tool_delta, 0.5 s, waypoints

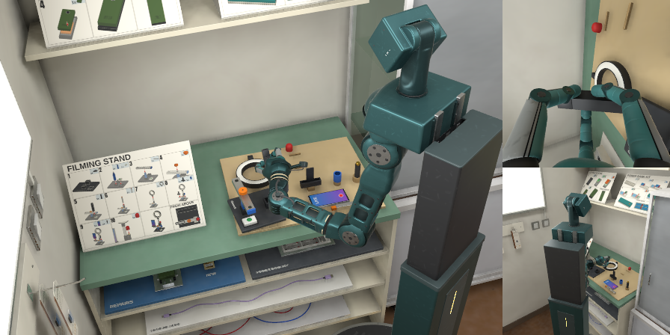R -20 1241 1530, -20 38 90, -36 83 -43, 26, tips 0 -19 151, 16 9 150, -23 13 153. Base. Camera 1375, -4 64 77, 100 7 0

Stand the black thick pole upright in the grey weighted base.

R490524428530470505486t500502499i498499499m510494495 B500500500
